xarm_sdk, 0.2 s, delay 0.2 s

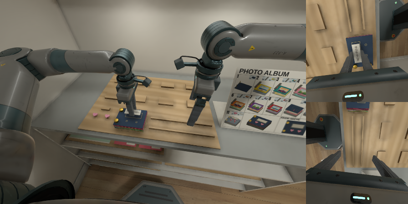R 447 -102 167, 1 0 -100, 99 -14 1, 128. L 468 165 80, 0 0 -100, -100 0 0, 29. Base. Head 9 47. Camera 134 12 525, 67 10 -73, 15 -99 0
right.set_servo_cartesian([447.4, -101.5, 167.0, 179.6, 0.1, 82.1])
right.set_gripper_position(850)
left.set_servo_cartesian([468.0, 165.2, 80.3, 179.9, 0.2, -90.2])
left.set_gripper_position(192)
base.move(0.0, 0.0, 0.0)
head.move(8.6, 46.9)

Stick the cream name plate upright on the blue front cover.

right.set_servo_cartesian([447.3, -101.2, 167.0, 179.6, 0.1, 82.1])
left.set_servo_cartesian([467.5, 162.7, 75.2, 180.0, -1.1, -90.4])
left.set_gripper_position(146)
